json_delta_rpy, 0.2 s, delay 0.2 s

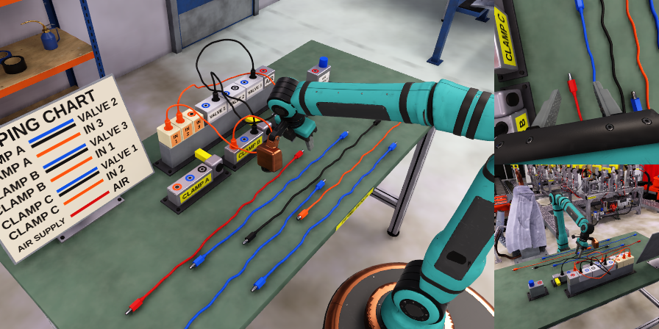R 544 -7 77, 3 -41 -91, -100 -8 0, 55. Base. Camera -70 816 908, 53 -51 -67, -70 -72 0

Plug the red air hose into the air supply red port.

{"arm": {"position": {"x": 0.1, "y": -0.8, "z": -0.3}}}
